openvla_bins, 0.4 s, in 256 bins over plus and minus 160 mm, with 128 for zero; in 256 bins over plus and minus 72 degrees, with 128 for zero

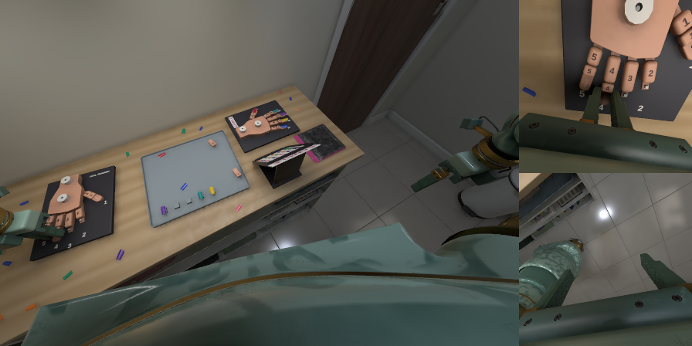R 477 26 464, 0 49 87, 98 -18 10, 110. L -589 175 494, -1 49 87, 96 -23 14, 17. Base. Camera 549, 0 -49 -87

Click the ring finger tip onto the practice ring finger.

128 128 128 128 128 128 255 128 126 126 128 128 128 75 128 128 128
